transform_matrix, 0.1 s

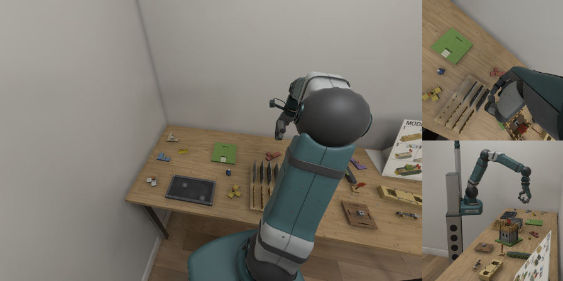R 438 -248 1041, -52 30 -80, 69 -40 -60, 0, tips 18 38 106, 19 56 108, 6 43 74. Base. Camera 19 153 1552, 68 -17 -71, -24 -97 0
matrix: 0.502 0.691 -0.520 0.438 0.865 -0.401 0.302 -0.248 0.000 -0.601 -0.799 1.041; gripper: 0.000; thumb: 0.018 0.038 0.106; index: 0.019 0.056 0.108; middle: 0.006 0.043 0.074
base: 0.000 0.000 0.000

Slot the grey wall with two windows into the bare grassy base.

matrix: 0.502 0.691 -0.520 0.438 0.865 -0.401 0.301 -0.247 0.000 -0.601 -0.799 1.042; index: 0.019 0.057 0.108
base: 0.000 0.000 -0.062
